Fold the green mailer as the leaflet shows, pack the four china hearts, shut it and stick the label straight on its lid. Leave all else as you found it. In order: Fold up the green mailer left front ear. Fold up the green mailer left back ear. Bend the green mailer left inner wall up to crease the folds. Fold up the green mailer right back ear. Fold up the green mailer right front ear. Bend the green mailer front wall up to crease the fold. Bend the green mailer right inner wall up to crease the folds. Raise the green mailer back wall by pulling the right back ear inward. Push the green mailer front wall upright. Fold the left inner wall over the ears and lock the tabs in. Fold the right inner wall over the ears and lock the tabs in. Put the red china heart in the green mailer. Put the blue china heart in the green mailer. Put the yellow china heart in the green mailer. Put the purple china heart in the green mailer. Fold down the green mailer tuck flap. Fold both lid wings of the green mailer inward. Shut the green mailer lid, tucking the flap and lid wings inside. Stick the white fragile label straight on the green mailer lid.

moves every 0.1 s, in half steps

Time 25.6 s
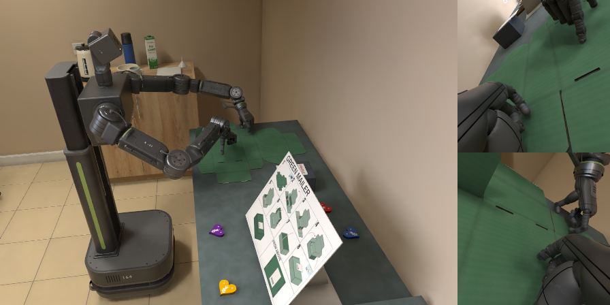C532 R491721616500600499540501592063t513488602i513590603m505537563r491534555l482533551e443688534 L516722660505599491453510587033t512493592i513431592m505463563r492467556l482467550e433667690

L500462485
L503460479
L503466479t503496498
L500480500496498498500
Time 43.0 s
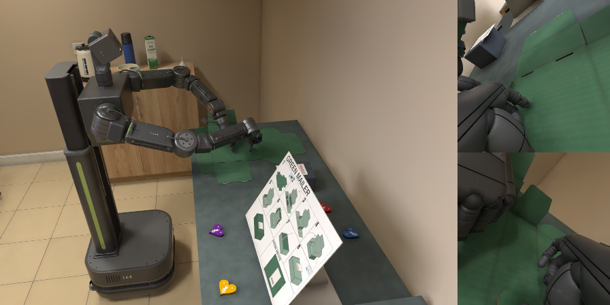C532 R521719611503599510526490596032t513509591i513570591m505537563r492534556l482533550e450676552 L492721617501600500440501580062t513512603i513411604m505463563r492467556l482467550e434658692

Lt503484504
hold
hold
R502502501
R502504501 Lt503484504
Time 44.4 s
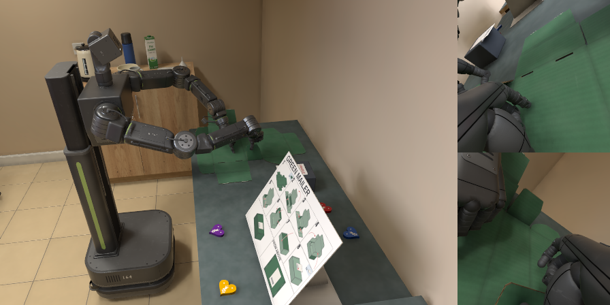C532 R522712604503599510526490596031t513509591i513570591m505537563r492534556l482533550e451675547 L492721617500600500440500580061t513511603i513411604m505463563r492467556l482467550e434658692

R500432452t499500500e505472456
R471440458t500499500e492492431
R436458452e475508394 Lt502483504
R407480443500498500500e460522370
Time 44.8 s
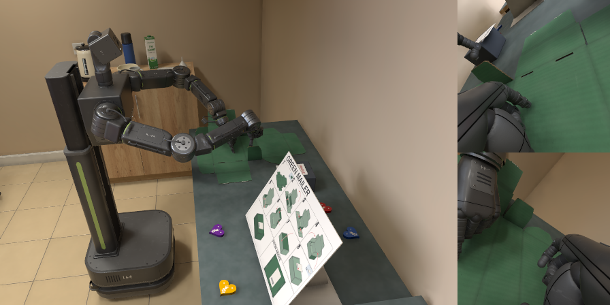C532 R519702596504599510526490596032t513509591i513570591m505537563r492534556l482533550e450673535 L492721617500600500440500580061t513511603i513411604m505463563r492467556l482467550e434658692

R394496439e447524369 Lt502483504
R389508439501496503500
R391518440
R394528439
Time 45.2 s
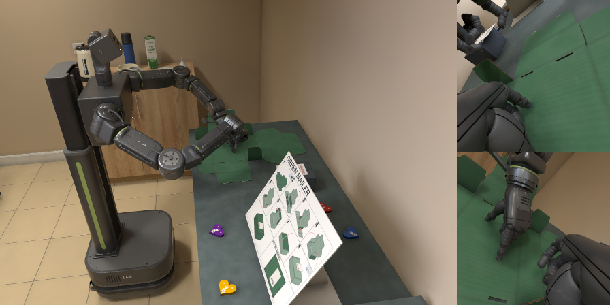C532 R502702586504599510525489596032t513509591i513570591m505537563r492534556l482533550e440677515 L492721617501600500440501580061t512511603i513411604m505463563r492467556l482467550e434658692

R397538441
R399548441501496503500
R402556445
R406564446
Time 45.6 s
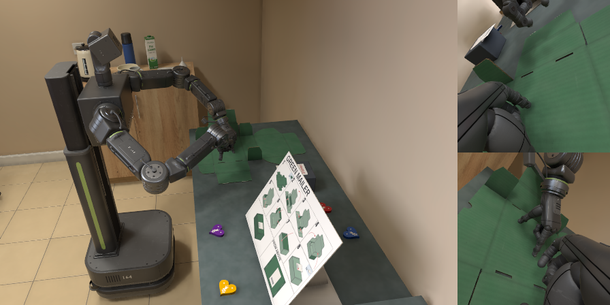C532 R485708576504599510524489597032t513509591i513570591m505537563r492534556l482533550e427680500 L492721617501600500440501580061t512511603i513411604m505463563r492467556l482467550e434658692

R412568452
R437572469 Li501513503
R466570489499498502500
R488552501
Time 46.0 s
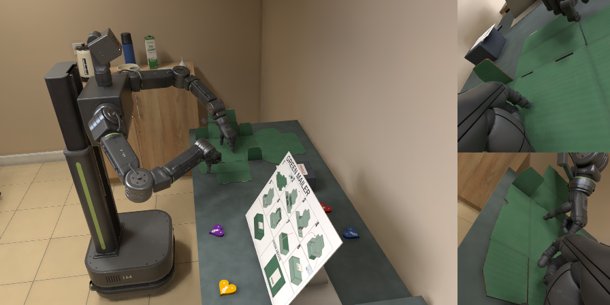C532 R473719570503599511523489597032t513509591i513570591m505537563r492534556l482533550e417681491 L492721617501600500440501580061t512511603i512411604m505463563r492467556l482467550e434658692

Lt503482504
hold
hold
Lt503483504
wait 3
R503500503
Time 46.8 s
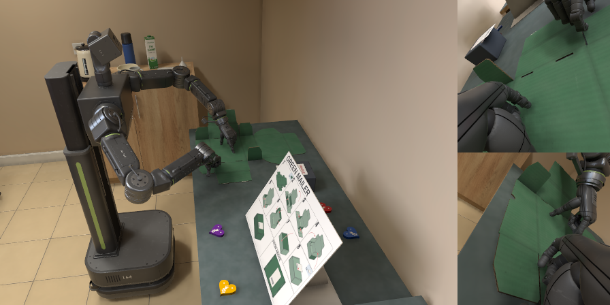C532 R473723571503599510523489597032t513509591i513570591m505537563r492534556l482533550e416682492 L492721617501600500440501580061t513511603i513411604m505463563r492467556l482467550e434658692

hold
hold
hold
R499506506
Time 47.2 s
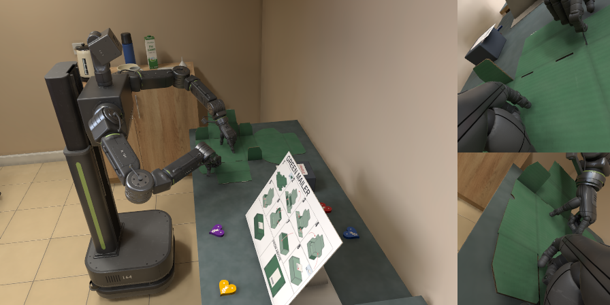C532 R473723571503599510523489597032t513509591i513570591m505537563r492534556l482533550e417682492 L492721617501600500440501580061t513511603i513411604m505463563r492467556l482467550e434658692

R498510514
R496512523
R497508527
R496508523t500501500
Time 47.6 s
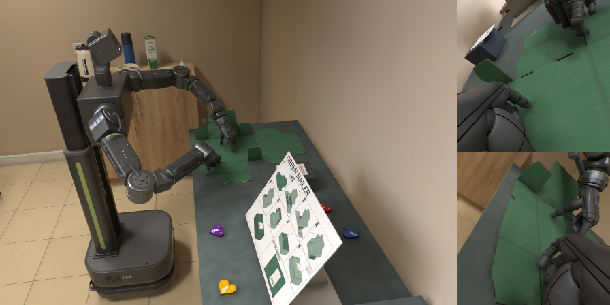C532 R473723573503599510523490597034t511507591i513570591m505537563r492534556l482533550e418683493 L492721617501600500440501580061t512511603i512412604m505463563r492467556l482467550e434658692

R497506516
R500502511t502504500
R500498509
R500488509t504505499 Lt504483504i502513503
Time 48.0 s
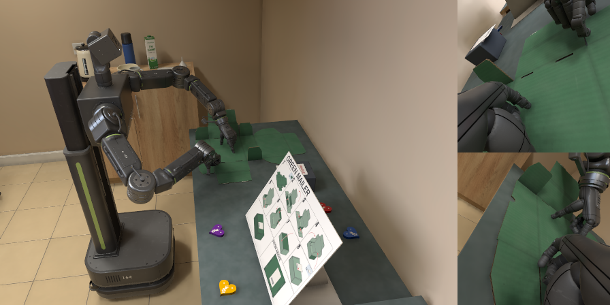C532 R473723574503600509523490597035t510505592i513570591m505537563r492534556l482533550e418683494 L492721616501600499440501580061t512511603i512412604m505463563r492467556l482467550e433658692

R500480509t503506498
R499468513t503507498
R498462519t504508497
R497460525
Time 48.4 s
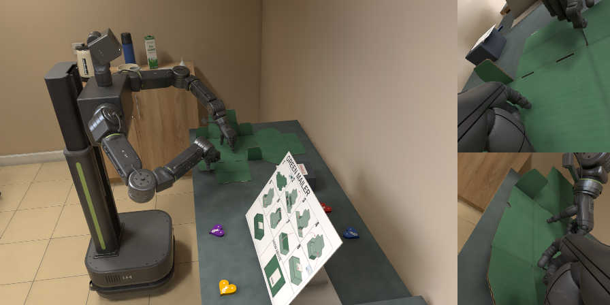C532 R472718575503599510522490597034t512507592i513570591m505537563r492534556l482533550e419682494 L492721617501600499440501580061t511511603i512412604m505463563r492467556l482467550e433658692

R498466523t504508496
R502482501504502500500 Lt506483504i502512503
R504502477509502500500
R505530469512502499500 Lt507483504
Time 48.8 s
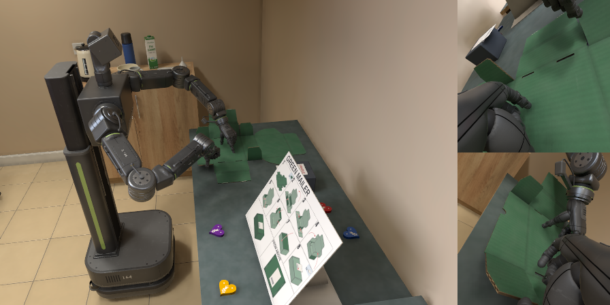C532 R473715574503599512523488597026t515514590i513570591m505537563r492534556l482533550e419681493 L492721617501600499440501580061t511511603i513412604m505463563r492467556l482467550e433658692

R504550471512500499500
R503554484510500498500t498496501 Lt507483504i502513503
R500546496t498494502
R500530509
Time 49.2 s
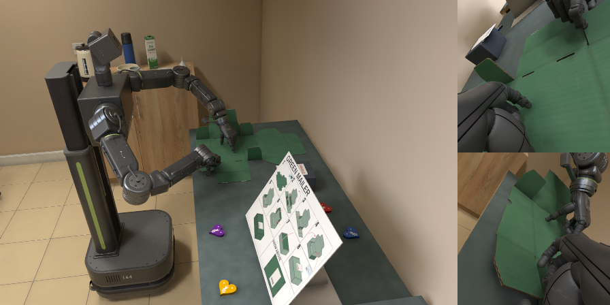C532 R473723572504598517523482596030t514511591i513570591m505537563r492534556l482533550e415683491 L492721617501600499440501580061t512511603i513412604m505463563r492467556l482467550e433658692

R499514517
R497506521t499499500
R498504523 Lt507484504
R498498519497500501500 Lt508484504
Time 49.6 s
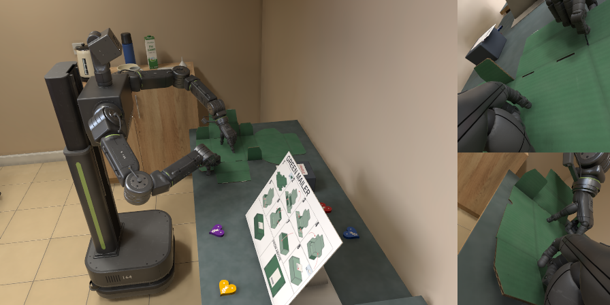C532 R473723574504598517523483596031t512509591i513570591m505537563r492534556l482533550e415684493 L492721617501600499440501580061t512511603i513412604m505463563r492467556l482467550e434658692

R500490515497500503500
R500474511493500501500 Li501513503
R499458513490500502500
R497446521490500502500
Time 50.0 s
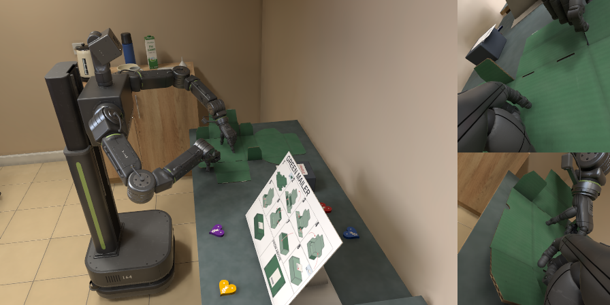C532 R472719576503599513523487596031t512509591i513570591m505537563r492534556l482533550e418683494 L492721617501600499440501580061t512511603i513412604m505463563r492467556l482467550e433658692

R496440533
R493442558495500502500 Lt508483504
R492450582497500501500
R489474602
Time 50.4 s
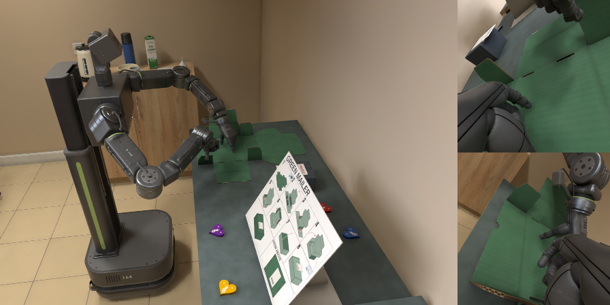C532 R471710586502599510523490597032t512509591i513570591m505537563r492534556l482533550e424683498 L492721617501600499441501580061t512511603i513412604m505463563r492467556l482467550e433658692

R487502611t501500500 Lt509483504
R488530604
R490548585
R493552560
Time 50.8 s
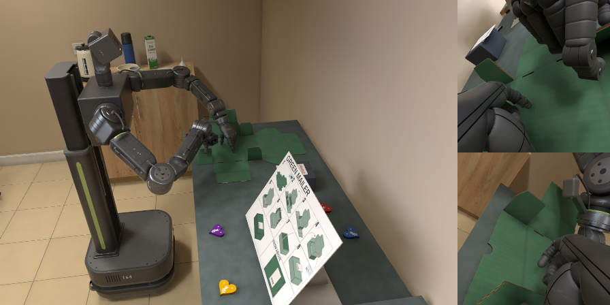C532 R469714602502600510523490597032t513509591i513570591m505537563r492534556l482533550e432688510 L492721617501600499441501580061t512511603i513412604m505463563r492467556l482467550e433658692

R494544537
R496528518
R499514506
Lt509483504
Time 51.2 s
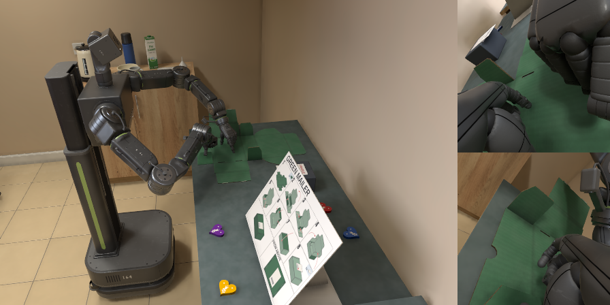C532 R469719606502599510523490597032t513509591i513570591m505537563r492534556l482533550e432691514 L492721617501600499441501580061t512511603i513412604m505463563r492467556l482467550e433658692

hold
Rt500501500
hold
hold
Lt510483504
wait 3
Rt499499500
R501492492
R504472477
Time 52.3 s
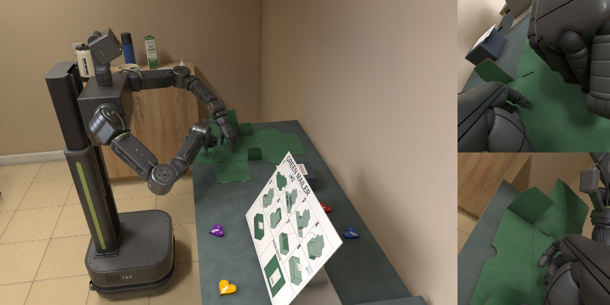C532 R469718605502599510523490597032t512509591i513570591m505537563r492534556l482533550e432691514 L492721617501600499441501581061t512511603i513412604m505463563r492467556l482467550e433658692

R506456457 Li500513503
R509448436
R509444432
R508436444t501500500
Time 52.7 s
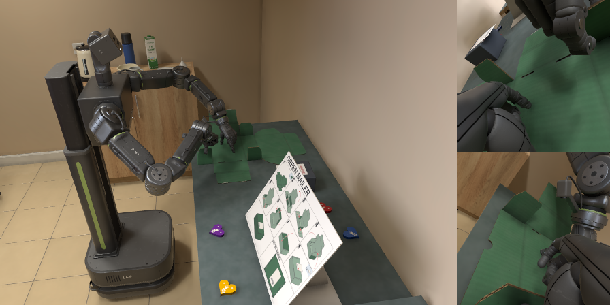C532 R470709596503599510523489597032t512509591i513570591m505537563r492534556l482533550e430686507 L492721617501600499441501581061t512511603i513412604m505463563r492467556l482467550e433658692

R499434469500504500500
R486448496500514500500
R476466515500526500500
R469486525499532502500 Lt510483504
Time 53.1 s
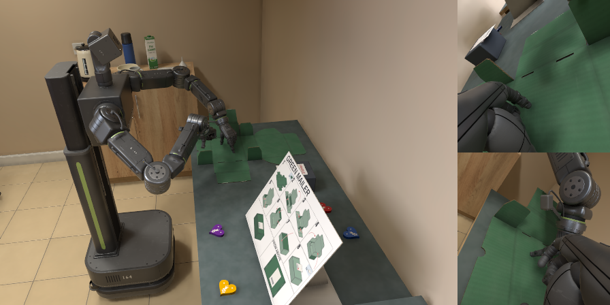C532 R468701595504599510531490594032t513509591i513570591m505537563r492534556l482533550e430682504 L492721617501600499441501581061t512511603i513412604m505463563r492467556l482467550e433658692

R467502529499534502500
R465518528500534500500
R465534528500534500500
R465548528502536501500e490534517
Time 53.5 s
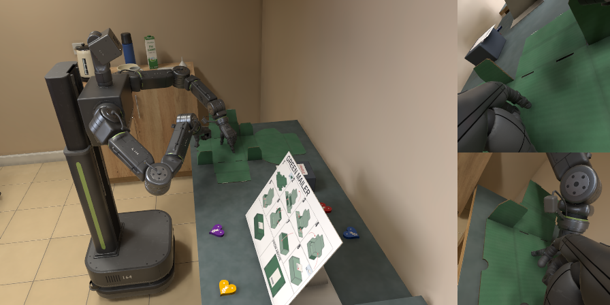C532 R462704599505599509549490587032t513509591i513570591m505537563r492534556l482533550e430685506 L492721617501600500441501581061t512511603i513412604m505463563r492467556l482467550e433658692

R465560528502536501500e493530516
R466572526500534500500e490534517
R472580523500528500500e484540517
R486580516 Li501513503
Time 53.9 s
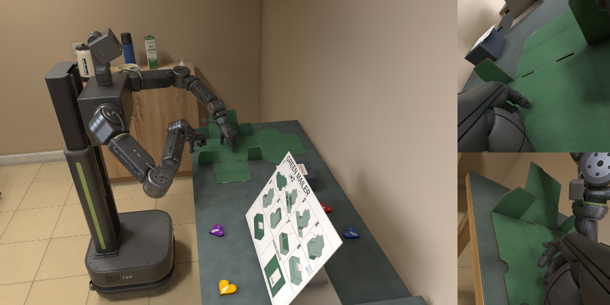C532 R457716603506599508564490576032t513509591i513570591m505537563r492534556l482533550e429691509 L492721617501600500441501581061t512511603i513412604m505463563r492467556l482467550e434658692

R499568506
R504544502
hold
Lt510484504
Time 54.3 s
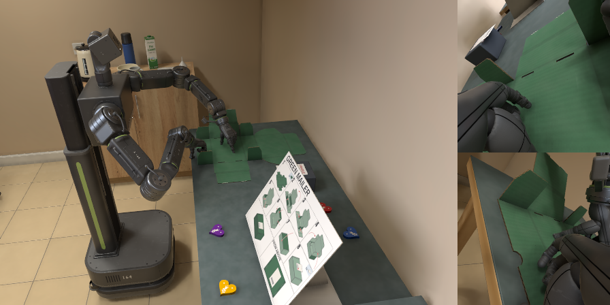C532 R457723604507599508566490575032t513509591i513570591m505537563r492534556l482533550e426695510 L492721617501600499441501581061t513511603i513412604m505463563r492467556l482467550e434658692

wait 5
Lt510485504
hold
R505504502500502500500
R513510506500504500500
R523510508 Lt510485503
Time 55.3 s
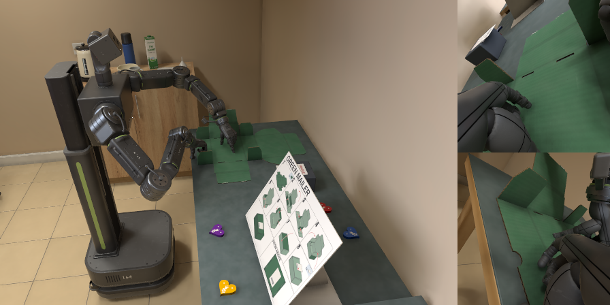C532 R458724605507599508566490574032t513509591i513570591m505537563r492534556l482533550e426695511 L492721617501600499441501581061t513511603i513412604m505463563r492467556l482467550e433658692

R531508505
R530506502
Rt499501500 Lt510485503
R513502501t497502500
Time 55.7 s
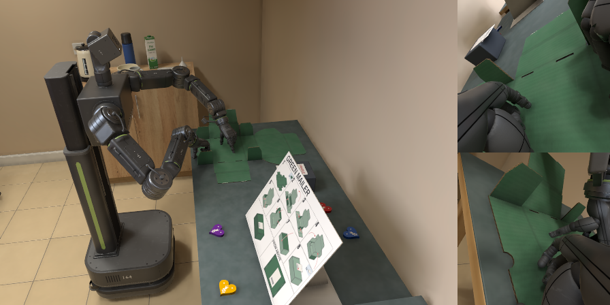C532 R461723605506600507567490574034t516507591i513570591m505537563r492534556l482533550e427695512 L492721617501600500441501581061t512511603i513412604m505463563r492467556l482467550e434658692

R508498501t495503500
R508490501t494504499
R506480501 Lt511484504
R511470500t493506498
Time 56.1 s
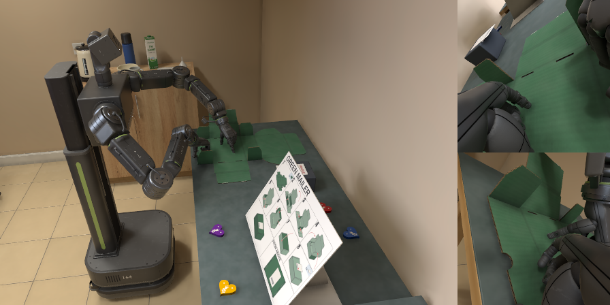C532 R461722605506600507567490573034t517506592i513570591m505537563r492534556l482533550e428695512 L492721617501600500441501581061t512511603i513412604m505463563r492467556l482467550e434658692

R515462500t492506498
R521462503t492507497
R523462502t491508497
R502474501503498497500t491508496
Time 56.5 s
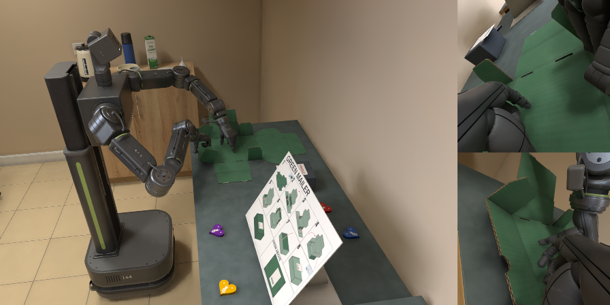C532 R463715605507599508567490573034t516506592i513570591m505537563r492534556l482533550e430693513 L492721617501600500441501581060t512511603i512411604m505463563r492467556l482467550e434658692

R475490497505498494500t490508495
R463520494508500493500t491508495
R463544494508500493500t502498500 Li502513503
R479554497507500494500t505495502
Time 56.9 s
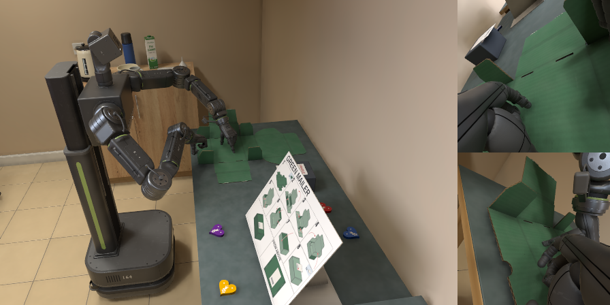C532 R458719605511599511567484573027t509514589i513570591m505537563r492534556l482533550e427694510 L492721617501600500441501581061t513511603i513411604m505463563r492467556l482467550e434658692

R492550499t505494502
R506534501t503497501
R515516500
R522506501 Lt509485503
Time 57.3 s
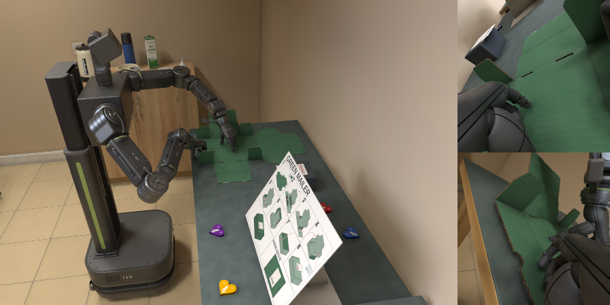C532 R458723605512598513566483573031t513509591i513570591m505537563r492534556l482533550e423697509 L492721617501600500441501580060t513511603i513411604m505463563r492467556l482467550e434658692

R525504503 Lt509486503
R521498503e514490504
R514490502497500501500t498500500
R513476501496500505500
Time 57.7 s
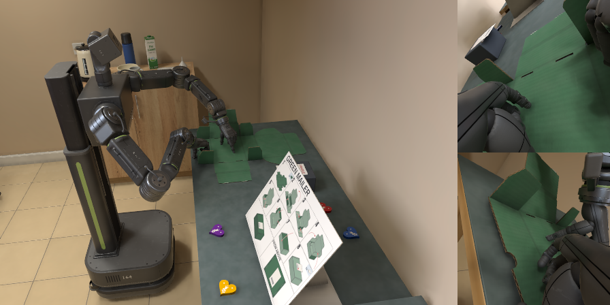C532 R461722605511599512566484573033t516508591i513570591m505537563r492534556l482533550e425696510 L492721617501600500441501580061t513511603i513411604m505463563r492467556l482467550e434658692

R514458502493500506500t496501500
R525444503493500506500t495502499
R535438505493498506500
R552444506t494504499
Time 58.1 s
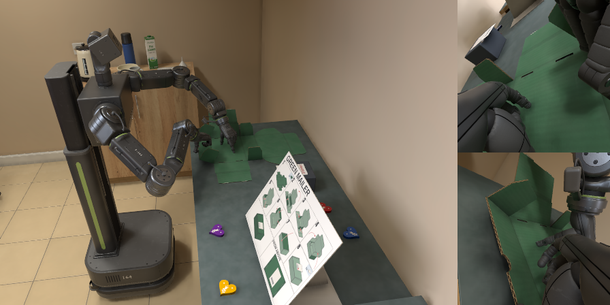C532 R464714606507599508567489573034t516506592i513570591m505537563r492534556l482533550e430692513 L492721617501600500441501580061t513511603i513411604m505463563r492467556l482467550e434658692

R569452507t493505498
R574470505
R572490506t491506498
R557508506t491507498
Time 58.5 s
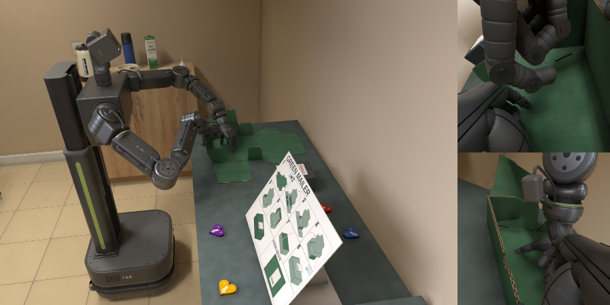C532 R474707606506600507567490574033t516507591i513570591m505537563r492534556l482533550e436687516 L492721617501600500440500580060t511510603i512412604m505463563r492467556l482467550e434658691

Rt490507498 Lt511486503i503513503
Rt492505498
Rt496502499 Lt510486503
Lt509487503
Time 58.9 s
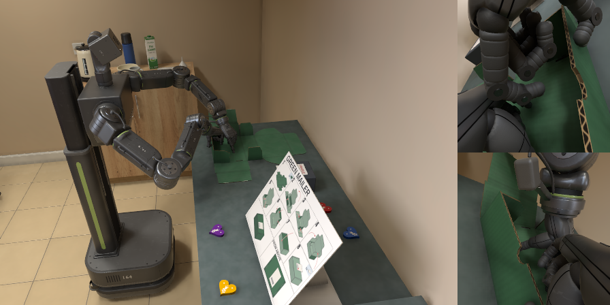C532 R477710607507599508567490574028t509513590i513570591m505537563r492534556l482533550e437687517 L492721617501600500441501580060t513510603i514412604m505463563r492467556l482467550e434658692

Rt499500500
Rt500499500 Lt509488503
Lt509488503
Rt501498500 Lt509489503i501512503
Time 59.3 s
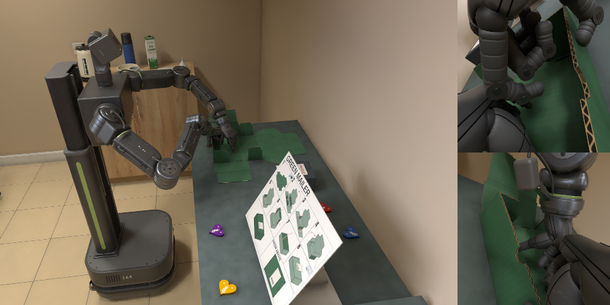C532 R477710607507599508567490574029t510511590i513570591m505537563r492534556l482533550e436687517 L492721617501600499441501580060t513511603i514412604m505463563r492467556l482467550e434658692

hold
Rt501498500 Li501512503
R488506497
R465514495t500499500 Li501512503
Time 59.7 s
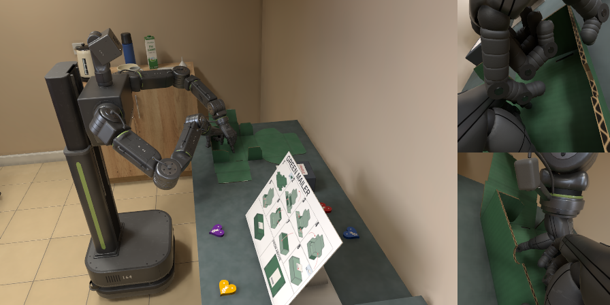C532 R476710607507599508567489574031t512509591i513570591m505537563r492534556l482533550e436688517 L492721617501600499441501580060t513511603i513413604m505463563r492467556l482467550e433658692

R442508492
R427488491e491486472 Lt509489503
R444462473500498500500e497460457
R477442448500494500500t500500499e495438438
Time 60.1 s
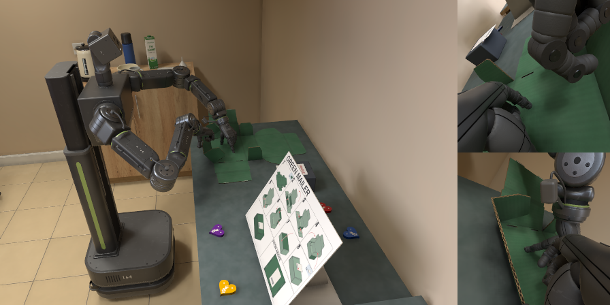C532 R467709605508599508566489574032t512509591i513570591m505537563r492534556l482533550e434687513 L492721617501600499441501580060t513511603i513413604m505463563r492467556l482467550e433658692

R516436422501488498500t501500500
R540436406501484498500t501500500
R556452400502480496500
R564470397502478496500 Lt508489503i500512503
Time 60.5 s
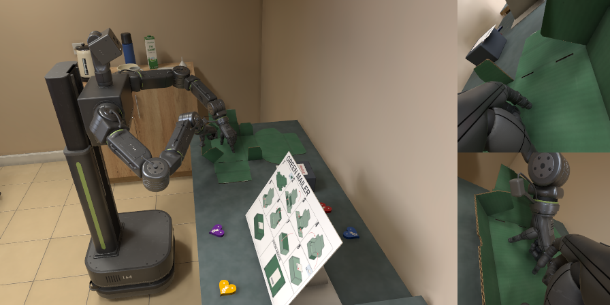C532 R472698590508599509559488580032t513509591i513570591m505537563r492534556l482533550e430676501 L492721617501600499441501580060t513511603i513413604m505463563r492467556l482467550e433658692

R572494399502476495500
R577514403501474494500
R579536408501472494500
R578552415500470496500 Lt509489503i501511502
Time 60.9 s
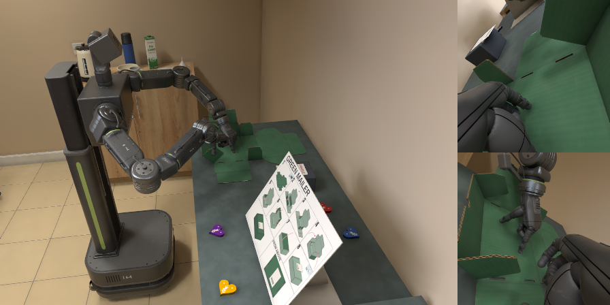C532 R485701574510599511546485588032t513509591i513570591m505537563r492534556l482533550e424672493 L492721617501600499441501581060t512511603i512413605m505463563r492467556l482467550e433658692

R575562417499470497500
R571568420497472501500
R567568419496472505500
R565566415494472508500
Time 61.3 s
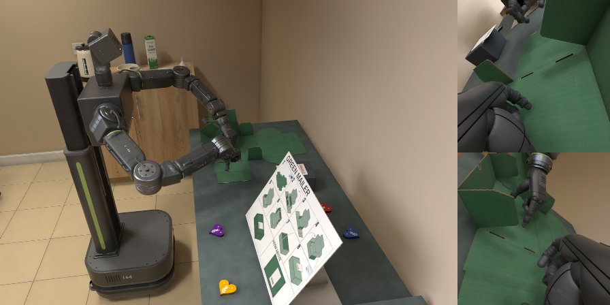C532 R496712560506599512532487594032t513509591i513570591m505537563r492534556l482533550e425675495 L492721617501600499441502581060t512511603i513413604m505463563r492467556l482467550e433658692

R551564431495478506500
R529566460496486505500
R511556490 Lt509488503
R502536501
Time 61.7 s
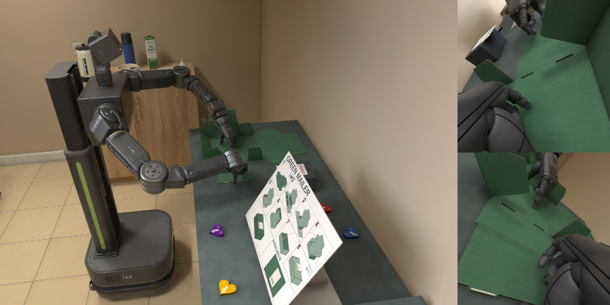C532 R501721553502599511524489596032t513509591i513570591m505537563r492534556l482533550e428678500 L492721617501600499441502581060t513511603i513413604m505463563r492467556l482467550e433658692

Li502512503
hold
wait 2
R504506506 Lt509487503
R507512514
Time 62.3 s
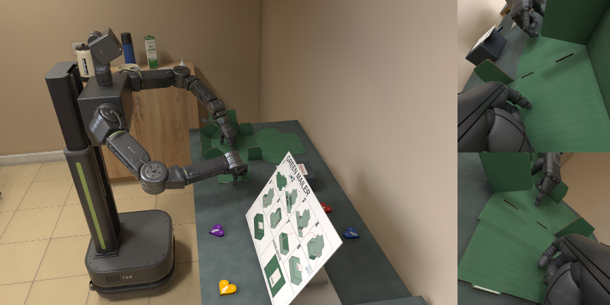C532 R501723554503599510524490596032t513509591i513570591m505537563r492534556l482533550e428679500 L492721617501600499441501580060t513511603i513413604m505463563r492467556l482467550e433658692

R506512525500498500500
R501508531 Lt509488503
R499506526 L495528502
Lt508489503
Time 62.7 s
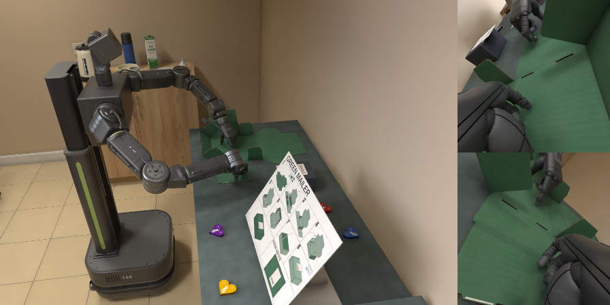C532 R502723557503600509524490597034t511506591i513570591m505537563r492534556l482533550e430680502 L492721617501600499441501580060t513511603i513413604m505463563r492467556l482467550e433658692

R501502513t502503500
R500496511t502504500
R500486511t503505499
R500476511t502506498
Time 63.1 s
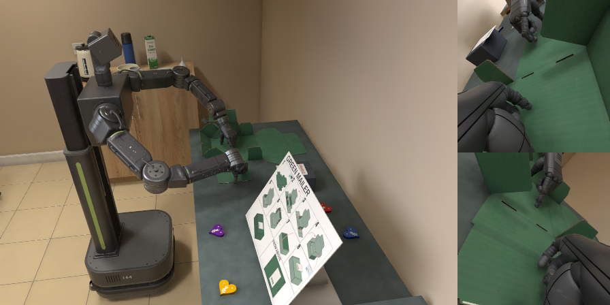C532 R502723557503600509523490597035t511505592i513570591m505537563r492534556l482533550e430680502 L492721617502600499441502580061t512512603i513414605m505463563r492467556l482467550e433658692

R500464515t502507498 Li502511502
R499458522t503508497 Lt509488503
R498458530t503509497
R496462533t503509496e508486501
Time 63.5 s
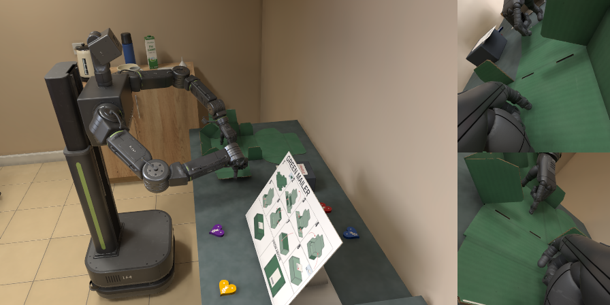C532 R502717558503600510523490597035t511505593i513570591m505537563r492534556l482533550e431678502 L492721617502600499441502580061t512512603i513414604m505463563r492467556l482467550e433658692

R496468538t503510496e510486502 Lt509488503
R496478533t504510495
R500490504506500501500t504510495
R505508474509500500500 Lt509489503
